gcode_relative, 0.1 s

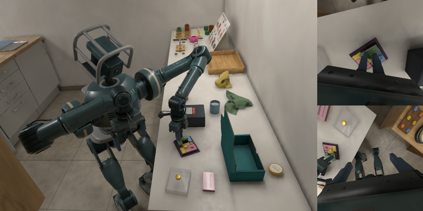R 352 -103 244, 0 0 -100, 0 -100 0, 110. L 333 164 60, 0 0 -100, -37 93 0, 15. Base. Camera 952 -368 851, -67 46 -58, 63 77 -11

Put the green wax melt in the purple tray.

T2 G91 G1 X0.5 Y0.5 Z-2.5 A-0.2 B0.3 C-0.1 S11.3
